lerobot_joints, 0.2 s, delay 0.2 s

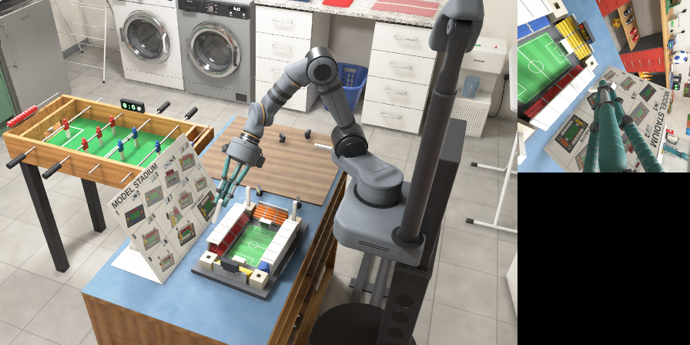R joints 35 -59 16 125 69 40 118, 494 235 189, 15 69 -71, -23 72 65, 15. Torso joints 756. Base. Camera -65 1269 1173, 31 -74 -60, -92 -39 1
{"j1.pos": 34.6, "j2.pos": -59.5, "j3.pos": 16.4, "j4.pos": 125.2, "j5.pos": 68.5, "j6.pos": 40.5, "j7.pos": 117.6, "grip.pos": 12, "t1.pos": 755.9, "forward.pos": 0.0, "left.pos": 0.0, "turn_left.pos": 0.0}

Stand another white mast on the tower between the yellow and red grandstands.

{"j1.pos": 22.1, "j2.pos": -53.7, "j3.pos": 22.0, "j4.pos": 118.0, "j5.pos": 64.9, "j6.pos": 43.3, "j7.pos": 138.5, "grip.pos": 7, "t1.pos": 755.9, "forward.pos": 0.1, "left.pos": 0.1, "turn_left.pos": 0.0}
